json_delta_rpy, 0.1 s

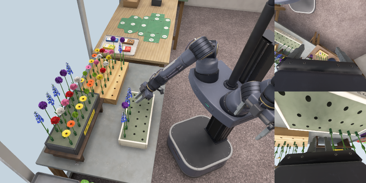R 551 -166 884, 62 -14 -77, 22 98 0, 26. L 301 371 1234, 19 0 -98, 0 100 0, 110. Base. Camera 865 609 1914, -25 -61 -75, -93 37 1

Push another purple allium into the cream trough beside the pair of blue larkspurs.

{"right": {"position": {"x": -5.2, "y": -22.5, "z": 0.7}, "rotation": {"roll": 0.3, "pitch": 0.9, "yaw": -1.9}}}
